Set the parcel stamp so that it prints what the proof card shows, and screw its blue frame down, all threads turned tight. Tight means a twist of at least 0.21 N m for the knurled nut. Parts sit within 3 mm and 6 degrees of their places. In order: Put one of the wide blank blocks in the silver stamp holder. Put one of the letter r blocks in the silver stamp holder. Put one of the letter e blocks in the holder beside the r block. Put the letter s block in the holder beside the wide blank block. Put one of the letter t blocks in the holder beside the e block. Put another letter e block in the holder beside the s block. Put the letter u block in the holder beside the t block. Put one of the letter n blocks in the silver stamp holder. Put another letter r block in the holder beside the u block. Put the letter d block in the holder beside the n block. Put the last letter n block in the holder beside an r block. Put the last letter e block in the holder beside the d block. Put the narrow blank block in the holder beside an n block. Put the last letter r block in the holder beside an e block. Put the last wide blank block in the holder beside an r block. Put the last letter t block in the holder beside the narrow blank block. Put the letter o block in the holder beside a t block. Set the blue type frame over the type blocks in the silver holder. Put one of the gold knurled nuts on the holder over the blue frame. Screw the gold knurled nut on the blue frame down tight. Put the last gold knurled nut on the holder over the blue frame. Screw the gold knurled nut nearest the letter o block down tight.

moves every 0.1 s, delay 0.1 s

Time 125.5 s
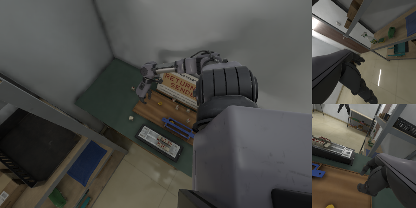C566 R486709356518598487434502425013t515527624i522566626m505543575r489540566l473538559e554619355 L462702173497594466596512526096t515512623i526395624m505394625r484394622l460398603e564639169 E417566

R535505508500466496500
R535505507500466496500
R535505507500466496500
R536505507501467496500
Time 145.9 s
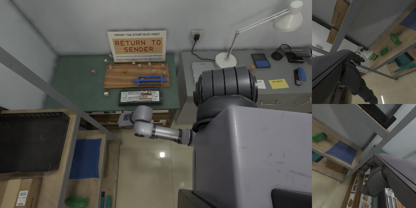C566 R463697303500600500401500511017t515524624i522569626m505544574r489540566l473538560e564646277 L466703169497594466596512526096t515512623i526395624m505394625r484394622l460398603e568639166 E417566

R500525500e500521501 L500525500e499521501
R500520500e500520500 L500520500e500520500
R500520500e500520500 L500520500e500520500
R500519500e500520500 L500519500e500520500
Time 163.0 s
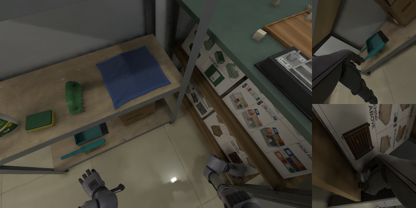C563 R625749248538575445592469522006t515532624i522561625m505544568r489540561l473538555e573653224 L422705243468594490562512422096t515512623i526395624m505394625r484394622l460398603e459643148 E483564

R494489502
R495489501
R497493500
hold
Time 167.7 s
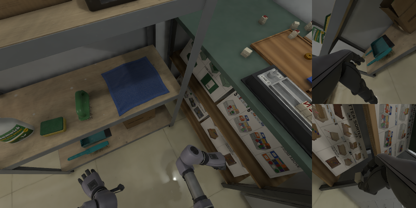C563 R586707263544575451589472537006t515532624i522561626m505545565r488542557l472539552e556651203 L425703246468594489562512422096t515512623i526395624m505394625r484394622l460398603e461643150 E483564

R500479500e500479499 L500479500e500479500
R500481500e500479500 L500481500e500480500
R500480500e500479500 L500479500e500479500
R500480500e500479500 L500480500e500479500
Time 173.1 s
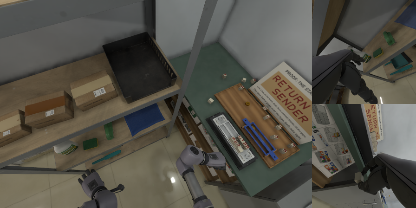C564 R583705259545575452588472538006t515532624i522561626m505545565r488542557l472539552e554647198 L422701240468594489563512423096t515512623i526395624m505394625r484394622l460398603e460639145 E483564

R500479500e500479500 L500479500e500479500
R500481500e500480500 L500481500e500480500
R500480500e500480499 L500480500e500480500
R500481500e500480500 L500481500e500480500
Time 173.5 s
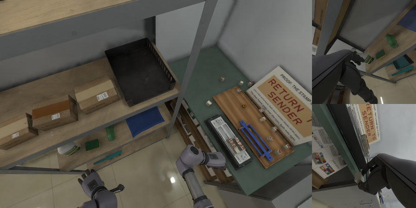C563 R585705262544575451589472536006t515532624i522561626m505545565r488542557l472539552e555647201 L425701245468594490561512422096t515512623i526395624m505394625r484394622l460398603e460639150 E483564

R500480500t500505499i499493498r500500501e500479500 L500480500e500480500
R500479500e500479499 L500479500e500480500
R500480500e500480500 L500480500e500480500
R500480500e500480500 L500480500e500480500
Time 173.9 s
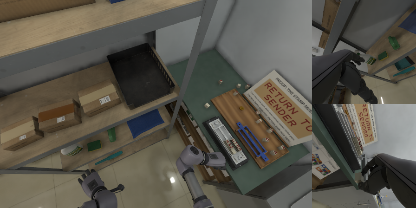C563 R584706260545575451588472537007t514531624i522561626m505545565r488542558l472539552e554649199 L423702241468594489562512423096t515512623i526395624m505394625r484394622l460398603e460641146 E483564

R500480500e500480500 L500480500e500480500
R500480501e500480500 L500480500e500480500
R500481500e500480500 L500481500e500480501
R500483500t502506498e500479501 L500483500e500480501
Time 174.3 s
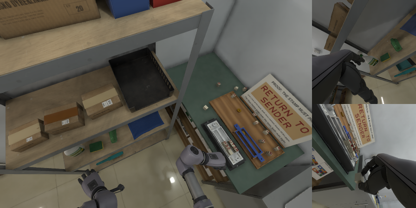C564 R585708259544575451589472537007t514531624i522560626m505545565r488542558l472539552e555651198 L424703241468594489562512422096t515512623i526395624m505394625r484394622l460398603e461642146 E483564

R500487500e500481501 L500488500e501482502
R500492500e500489501 L500493500e501489501
hold
L500498500
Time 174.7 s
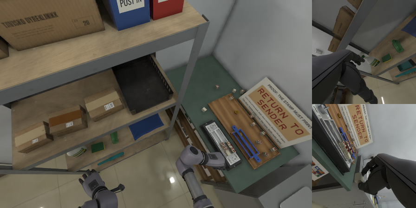C564 R585708257544575451589472537007t514531624i522560626m505545565r488542558l472539552e555649197 L424704240468594490562512422096t515512623i526395624m505394625r484394622l460398603e461641145 E483564

hold
hold
hold
B501497501
B504490503
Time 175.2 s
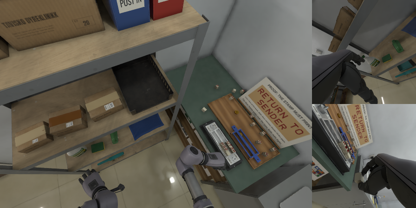C564 R585708257544575451589471536007t515531624i522560626m505545565r488542558l472539552e555650197 L424704240468594490562512422096t515512623i526395624m505394625r484394622l460398603e461641145 E483564

B509479506
R502499502 B514468509
B518460511
B522452513
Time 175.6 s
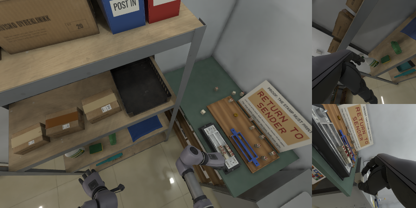C563 R583705262545575452588471538007t515531624i522560626m505545565r488542558l472539552e554646202 L422700243468594489563512423096t515512623i526395624m505394625r484394622l460398603e460638148 E483564

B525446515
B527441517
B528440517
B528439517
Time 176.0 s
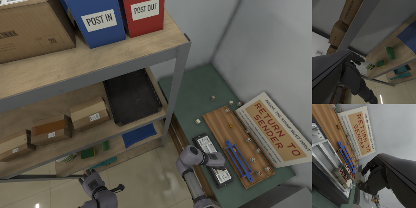C564 R594710263546575452587471539007t515531624i522560626m505545565r488542558l472539552e566651202 L434705241468594489564512424096t515512623i526395624m505394625r484394622l460398603e472643147 E483564

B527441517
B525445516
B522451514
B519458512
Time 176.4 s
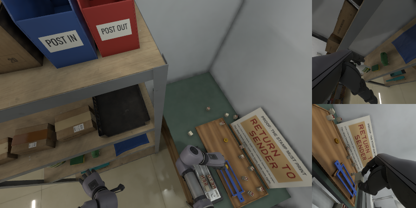C564 R590710261545575451588471537007t515531624i522560626m505545565r488542558l472539552e560652201 L430706242468594489562512423096t515512623i526395624m505394625r484394622l460398603e466644148 E483564

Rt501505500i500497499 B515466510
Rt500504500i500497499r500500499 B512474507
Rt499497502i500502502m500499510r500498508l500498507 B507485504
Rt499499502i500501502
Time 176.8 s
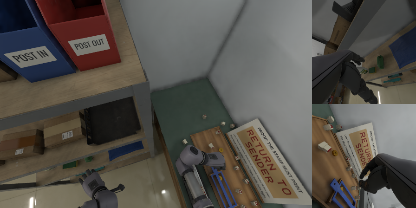C564 R585708256544575451589471536000t516539623i521553623m505545565r488542558l472539552e555650196 L425704238468594490562512422096t515512623i526395624m505394625r484394622l460398603e461642143 E483564

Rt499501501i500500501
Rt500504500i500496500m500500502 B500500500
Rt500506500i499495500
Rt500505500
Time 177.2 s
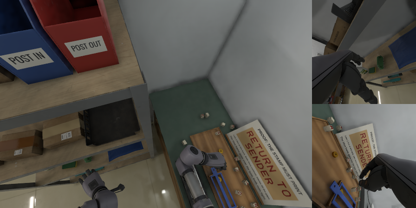C563 R583709260544575451589472536000t515539624i521554625m505544574r489540566l473537559e554651200 L423705243468594489562512422096t515512623i526395624m505394625r484394622l460398603e459642148 E483564

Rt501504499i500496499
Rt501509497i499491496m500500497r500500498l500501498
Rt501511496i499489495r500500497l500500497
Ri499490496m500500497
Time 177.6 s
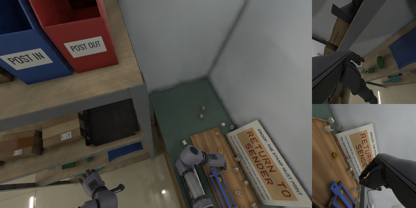C563 R583709260544575451589472536000t515542624i521551626m505543574r489541566l473538559e554651200 L423705243468594490562512422096t515512623i526395624m505394625r484394622l460398603e459642148 E483564

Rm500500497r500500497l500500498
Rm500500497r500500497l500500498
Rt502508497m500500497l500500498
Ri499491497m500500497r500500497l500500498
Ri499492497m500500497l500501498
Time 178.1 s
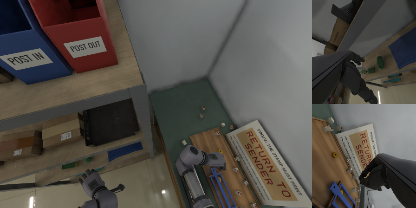C563 R583709260544575451589471536000t513543624i521550625m505543569r489541561l473538555e554651200 L423705243468594490562512422096t515512623i526395624m505394625r484394622l460398603e459642148 E483564

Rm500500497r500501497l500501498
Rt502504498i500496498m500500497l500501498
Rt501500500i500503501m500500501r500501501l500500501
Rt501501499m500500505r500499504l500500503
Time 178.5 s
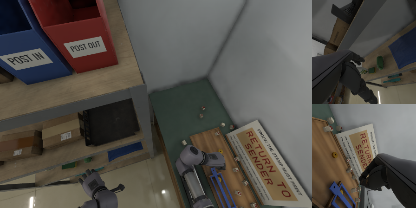C563 R583709260544575451589472536000t513541624i520548625m505543565r488541558l473539553e554651200 L423705243468594490562512422096t515512623i526395624m505394625r484394622l460398603e459642148 E483564

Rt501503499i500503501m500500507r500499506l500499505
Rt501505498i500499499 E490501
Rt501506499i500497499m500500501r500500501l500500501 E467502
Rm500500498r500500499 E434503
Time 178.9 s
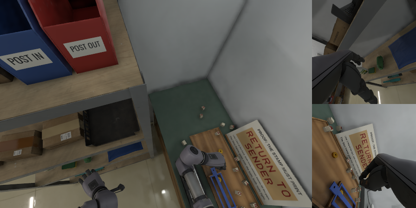C563 R583709260544575451589472537000t513540624i521550625m505543571r489540563l473538557e554651200 L423705243468594490562512422096t515512623i526395624m505394625r484394622l460398603e459642148 E483564

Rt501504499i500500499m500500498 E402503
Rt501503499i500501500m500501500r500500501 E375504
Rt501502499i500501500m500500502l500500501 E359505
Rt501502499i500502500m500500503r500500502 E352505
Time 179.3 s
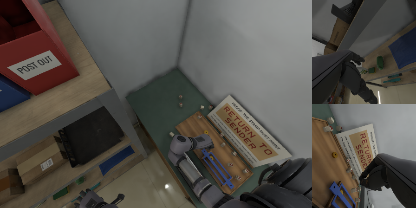C564 R573710282557575466574471560000t513540624i521549625m505544569r489540562l473538556e562652216 L424706219472594481581512443096t515512623i526395624m505394625r484394622l460398603e487644139 E462564

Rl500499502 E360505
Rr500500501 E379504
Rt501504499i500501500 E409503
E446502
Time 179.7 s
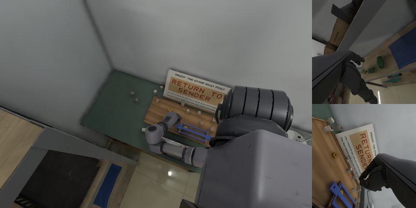C566 R534709314566575505526472592000t512540624i521549625m505543572r489540564l473538558e563650253 L449705177488594468599512500096t515512623i526395624m505394625r484394622l460398603e546642147 E428566

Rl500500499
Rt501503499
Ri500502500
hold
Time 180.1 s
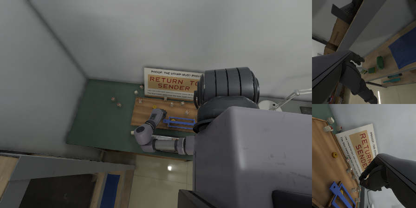C566 R512710322563575520503472596000t512540624i521548625m505543572r489541564l473537558e554652270 L462706168496594466596512524096t515512623i526395624m505394625r484394622l460398603e563643163 E417566

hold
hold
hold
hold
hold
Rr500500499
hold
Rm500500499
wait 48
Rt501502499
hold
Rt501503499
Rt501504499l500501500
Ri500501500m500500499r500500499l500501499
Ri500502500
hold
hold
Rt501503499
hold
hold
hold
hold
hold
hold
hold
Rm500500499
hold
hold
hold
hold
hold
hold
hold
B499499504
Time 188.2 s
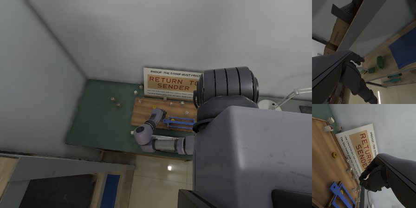C566 R511710322563575521503472596000t512540624i520548625m505544570r489540563l473538557e554652270 L462706168496594466596512525096t515512623i526395624m505394625r484394622l460398603e564643163 E417566

B497497514
B494494528
B490491541
B488489551
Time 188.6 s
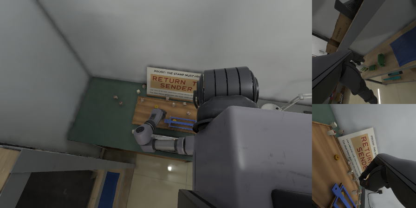C566 R510710322562575522501471596000t512540624i520548625m505544570r489540563l473538557e554652270 L464706167497594466596512526096t515512623i526395624m505394625r484394622l460398603e564643163 E417566

B486487560
B485485568
B484484572
B483483576
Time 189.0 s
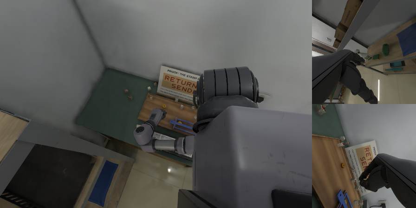C565 R509708326562575523499471596000t512540624i520548625m505544570r489540563l473538557e554649275 L466704170498594466595512529096t515512623i526395624m505394625r484394622l460398603e564641167 E417566

B483483576
B484483574
B485484569
B486486563
